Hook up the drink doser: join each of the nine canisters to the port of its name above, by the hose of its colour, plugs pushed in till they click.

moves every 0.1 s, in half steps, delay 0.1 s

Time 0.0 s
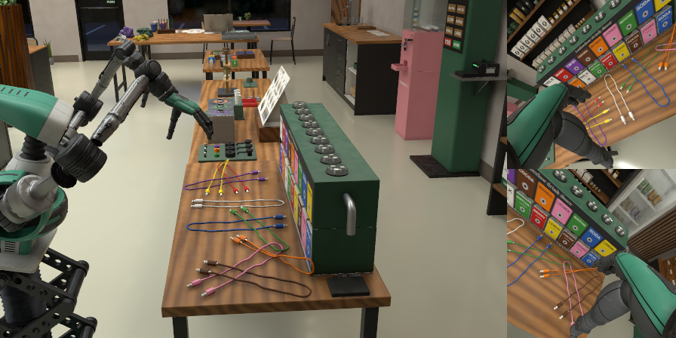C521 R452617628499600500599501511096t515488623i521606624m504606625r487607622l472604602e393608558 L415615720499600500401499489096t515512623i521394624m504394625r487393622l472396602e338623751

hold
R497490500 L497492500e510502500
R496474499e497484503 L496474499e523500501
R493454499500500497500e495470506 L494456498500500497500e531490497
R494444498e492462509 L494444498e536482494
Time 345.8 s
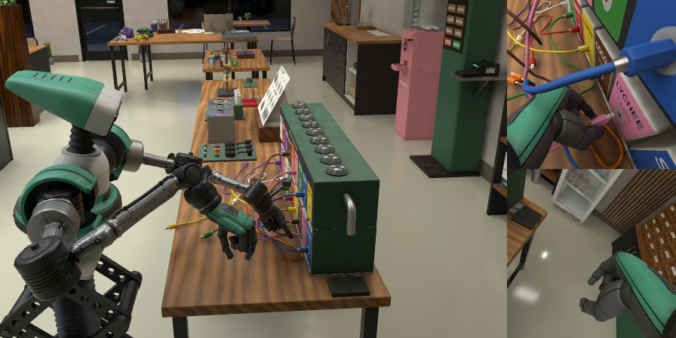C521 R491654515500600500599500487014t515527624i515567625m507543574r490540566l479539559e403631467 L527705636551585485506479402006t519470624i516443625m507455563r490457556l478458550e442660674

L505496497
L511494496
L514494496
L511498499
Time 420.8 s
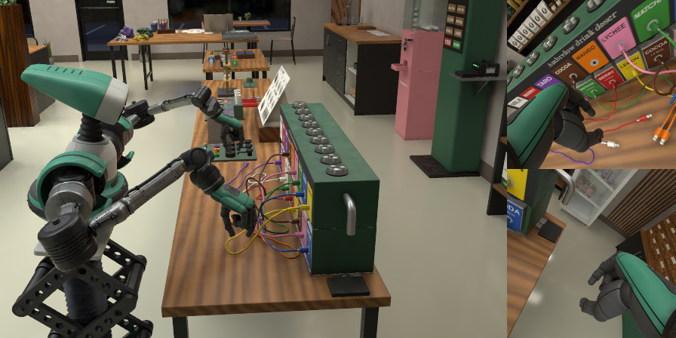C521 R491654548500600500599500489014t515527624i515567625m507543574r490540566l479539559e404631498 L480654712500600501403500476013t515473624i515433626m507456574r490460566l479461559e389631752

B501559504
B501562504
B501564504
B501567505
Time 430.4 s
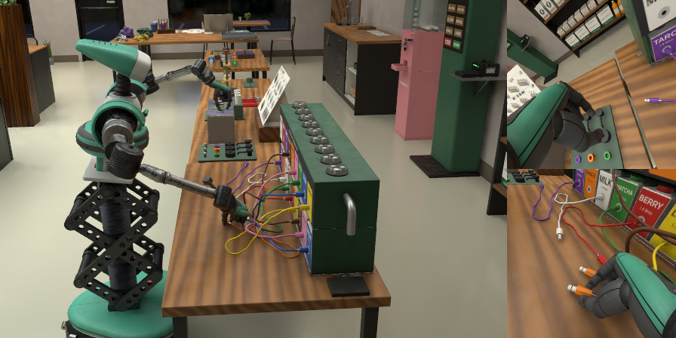C521 R474712681470588536574497568005t518530625i516555626m507545563r490542556l478542551e395637637 L464654858499600501405500469013t515473624i515433626m507456574r490460566l479461559e369631891

R408442501t498518494i503482493e405462483 Le498500499
R401444504t499522493i504479491e397466490
R404442509t500525492i504475490
R416438516t501528490i505472488
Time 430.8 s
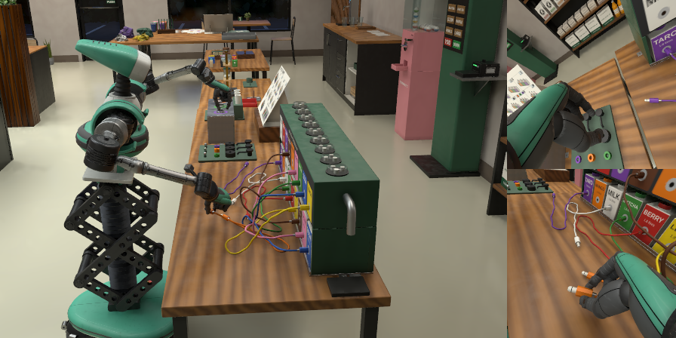C521 R456700681471588536574497567006t516530625i516556626m507545563r490543556l478542550e375630635 L463654858500600501405500469013t515473624i515433626m507456574r490460566l479461559e369631891

R457436530500510503500t502531488i506469485
R505434541500522503500t503533486i506466482l500499500
R541444539499540504500t504534485i506465481
R554456532498552506500
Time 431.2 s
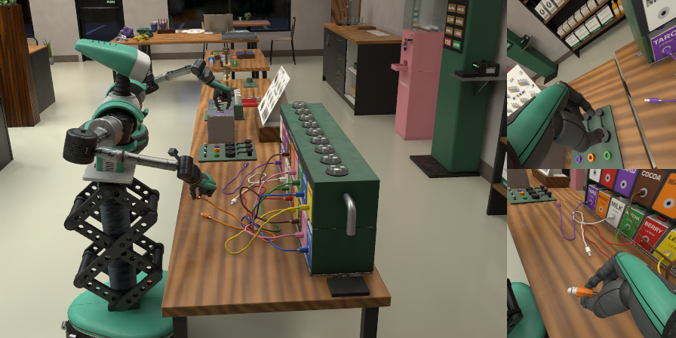C521 R450688688474588539580498560005t515531625i516556627m507545563r490543556l478542550e366625636 L463654858500600501405500469013t515473624i515433626m507456574r490460566l479461559e369631891

R556466526499560507500
R558470524501562506500
R556474523501562506500
R559474523501562506500
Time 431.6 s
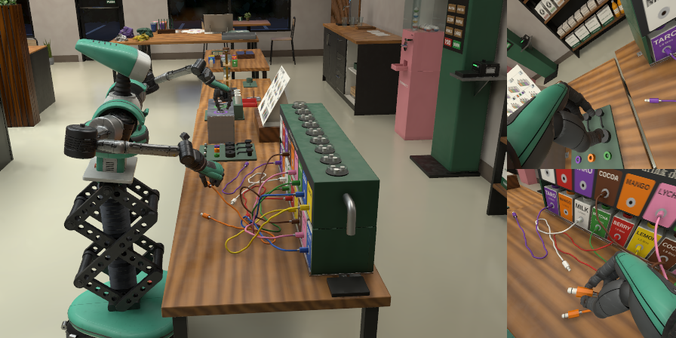C521 R462681693487588546597503523005t515531625i517556627m507545563r489543556l477542550e369621637 L463654858500600501405500469013t515473624i515433626m507456574r490460566l479461559e369631891

R559476523501562506500e538494498
R559478523503562505500
R560480521503562505500
R562482520503564505500
